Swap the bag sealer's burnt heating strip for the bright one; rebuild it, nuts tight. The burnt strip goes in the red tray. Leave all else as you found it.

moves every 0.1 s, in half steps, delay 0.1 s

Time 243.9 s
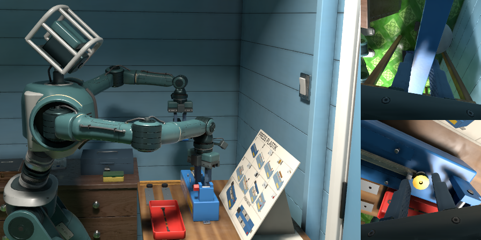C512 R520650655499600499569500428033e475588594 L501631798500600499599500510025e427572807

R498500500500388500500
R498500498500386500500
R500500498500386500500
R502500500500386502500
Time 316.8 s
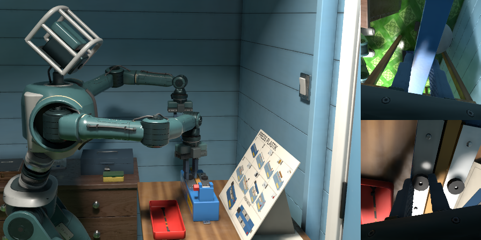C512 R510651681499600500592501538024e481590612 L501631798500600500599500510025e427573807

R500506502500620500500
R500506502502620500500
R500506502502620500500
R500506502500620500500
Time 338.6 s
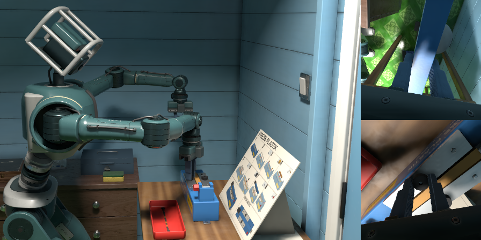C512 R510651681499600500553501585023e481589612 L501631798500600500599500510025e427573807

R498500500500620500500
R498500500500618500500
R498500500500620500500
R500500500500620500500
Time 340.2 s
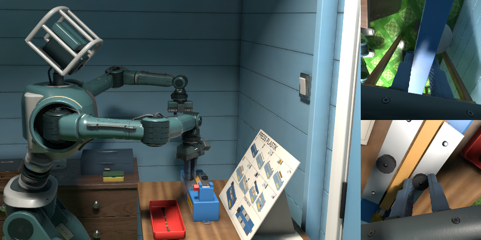C512 R510651681499600500432499427023e481589612 L501631798500600500599500510025e427573807

R500500498500564500500
R500500498500548500500
R500500498500534500500
R500500500500486500500
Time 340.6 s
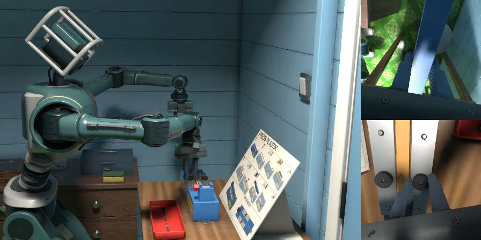C512 R510651681499600500408499462023e481589612 L501631798500600499599500510025e427573807

hold
hold
hold
hold
R500500500500498500512
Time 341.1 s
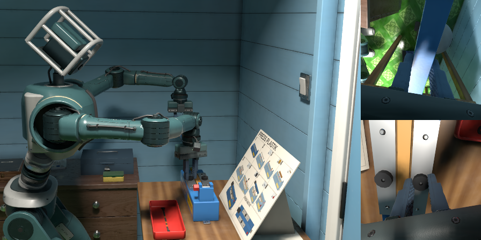C512 R510651681499600500410499456022e481589612 L501631798500600500599500510025e427573807

hold
hold
hold
hold
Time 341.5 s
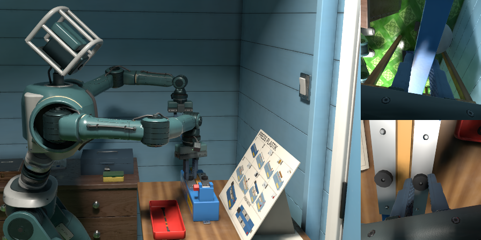C512 R510651681499600500410499456024e481589612 L501631798500600500599500510025e427573807

hold
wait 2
R498492500
R498480500
R499472494500490500500
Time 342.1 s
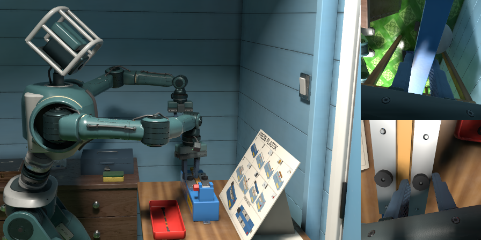C512 R510651681499600500410499456034e481589612 L501631798500600500599500510025e427573807

R501472486500472500500
R502474480500442500504
R502480474498412500500
R501484468498396500500 L501498492
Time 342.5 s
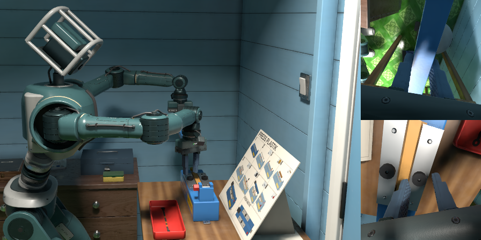C512 R510645679499600500418499442034e480586609 L501631798500600499599500510025e427573807

R501486466500390500500 L502498478
R503488466500388500500 L506496455
R503488468498388498500 L510496431
R503488468498388498500 L512496413
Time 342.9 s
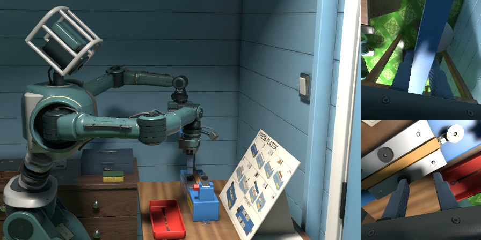C512 R511642672499600500493500400038e479585603 L502631793500600500599500511025e428573806

R503490466500388500500 L515496398e536484473
R501490466500388500500 L515494394e541482466
R501492466500388500500 L514494392e543484462
R501492468498388500500 L514496392498500500500e544486458
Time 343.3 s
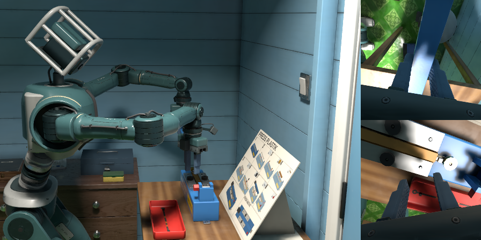C512 R511639665501600500562499421038e476585597 L504630775500600500599500511025e436570800

R503492466498388500500 L514498392e546488454
R503492466498388500500 L514498392e548494450
R501492466498388502500 L514496392e547492444
R501492466498388502500 L514496392e547492438
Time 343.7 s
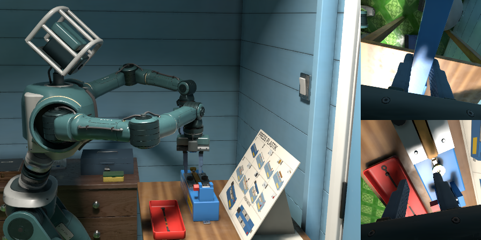C512 R512638657501600500600499504038e474585591 L508630749500600500599500511025e446568790

R501492466500386500500 L514498392e544494434
R503494466500388500500 L515498394498500500500e542496430
R503496466498390500500 L515498394e538498426
R501496466498392500500 L513500394e535502423
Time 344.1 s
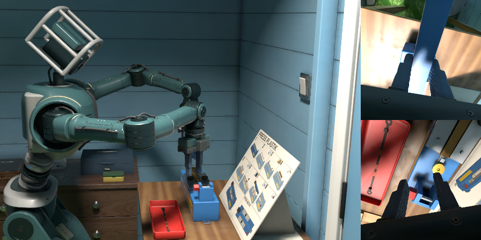C512 R512636649500600501563499577038e471585586 L511630726500600500599500511025e456566775

R501498464498396500500 L513502396e531506419
R501500464498418500500 L513502402e525508421
R503506466498456500500 L511502417e520508428
R502510476500484500500 L508502431e513508441
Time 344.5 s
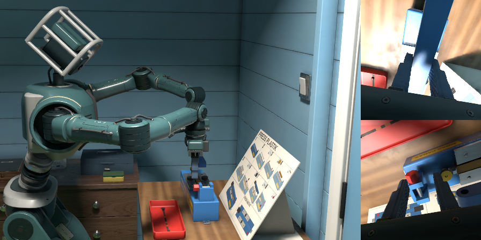C512 R513635643500600500501500600038e468585581 L514631706500600499599500511025e463568757

R501514490 L507506445e510512451
R500512498 L507506461e507510463
R500506500498500500500 L504506476e502504478
L501504488
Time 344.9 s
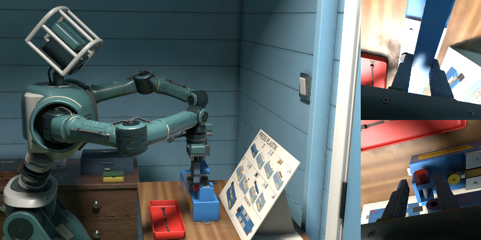C512 R513638638500600500488500599038e466586579 L516632691500600500599500511025e466570746

hold
hold
hold
R498516500
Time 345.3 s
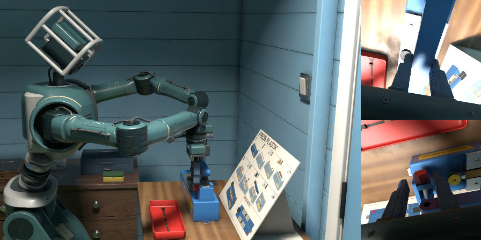C512 R513638638500600499488501599038e466586579 L516633689500600499599500511025e466570744

R498534500502500502500
R500538500
R502530500
R500518502
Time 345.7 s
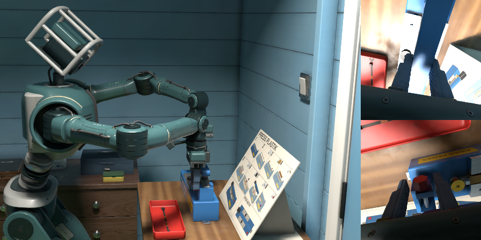C512 R513644638499600500488500599038e466588579 L516633689500600499599500511025e466570744

R498508500
hold
hold
R500500500500500500462
hold
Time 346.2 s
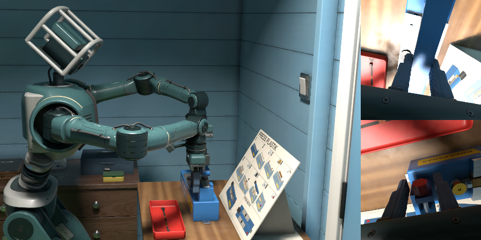C512 R513646639499600500488500599038e466590579 L516633689500600499599500511025e466570744

hold
hold
hold
hold
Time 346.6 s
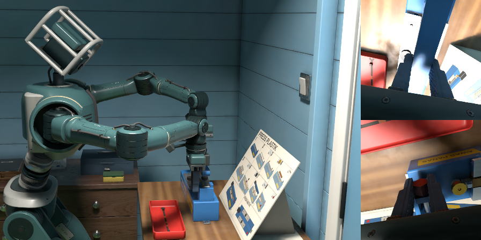C512 R513646639499600500488500599020e466590579 L516633689500600499599500511025e466570744

hold
R494500499 L498502500498500504500
R486500499 L498506500497500510500
R476500498 L498510502497500514500
R468500497 L498510502499500516500
